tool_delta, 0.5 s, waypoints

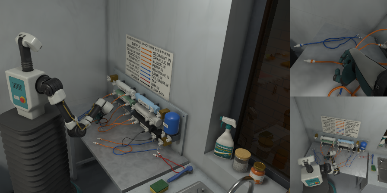R -350 1123 1793, -32 94 -12, -36 0 93, 12, tips 17 28 106, 18 67 107, 6 44 74, -10 40 67, -21 39 62. Base. Camera 1970, 2 44 90, 100 -5 0

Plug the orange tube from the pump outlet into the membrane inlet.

R544489490510509478499t501500500i500498500m500500500r501500499l500500500 B500500500
